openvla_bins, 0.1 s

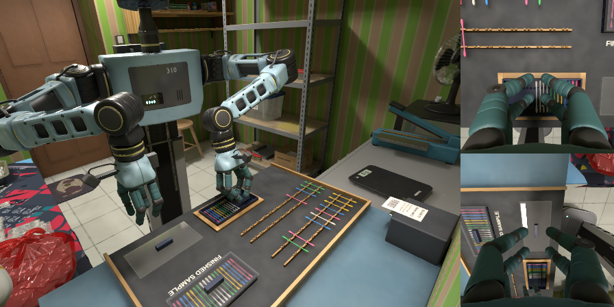R -192 125 564, 4 90 43, -68 -29 67, 26, tips 19 -21 131, 19 21 131, -19 21 131, -19 -21 131. L 23 117 733, 26 95 19, -73 32 -60, 10, tips 19 13 131, 19 -13 131, -19 -13 131, -19 13 131. Base. Camera 492, -4 -90 -43

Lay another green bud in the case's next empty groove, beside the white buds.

128 128 128 128 128 128 60 128 128 128 128 128 128 128 128 128 128 128 128 140 132 116 126 130 124 22 128 128 128 128 128 128 128 128 128 128 128 128 128 128 128
